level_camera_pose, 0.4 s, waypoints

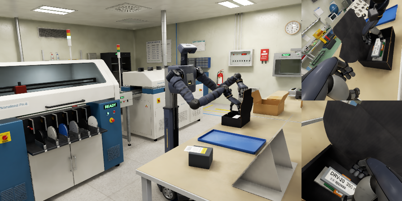R 723 480 1855, -1 100 4, 79 3 -61, 58, tips 15 10 124, 21 83 125, 4 83 125, -13 84 121, -28 86 110. L 854 386 2071, 1 99 -14, -10 14 99, 30, tips 15 -24 124, 21 -69 125, 4 -70 125, -12 -69 122, -28 -72 109. Base. Camera 1428, -1 19 98, 100 3 0
R681620714499600504579503439058t500500500i500500500m500500500r500500500l500500500 L714597768501599486490514599030t500500500i500500500m500500500r500500500l500500500 B500500500

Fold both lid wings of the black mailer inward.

R673609708503600507580502439030t500515500i500487500m500487500r500487500l500486499 L720594756481596477458513590021t500491498i500503500m500502499r499502500l500502500
